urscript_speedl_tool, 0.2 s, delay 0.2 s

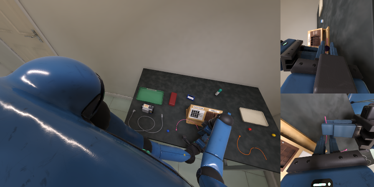R 441 796 225, -13 99 -1, -70 -10 -71, 18. L 461 806 193, 78 28 57, -21 96 -19, 18. Base. Camera 855, 0 81 58, 100 0 0

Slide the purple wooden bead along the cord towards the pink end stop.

speedl(in_tool([-0.004, -0.002, -0.133, -0.01, 0.01, 0.02]), a=5) # right
rq_move(206) # right
speedl(in_tool([0.000, 0.000, 0.000, 0.00, 0.00, 0.00]), a=5) # left
rq_move(254) # left
set_base([0.000, 0.000, 0.00])
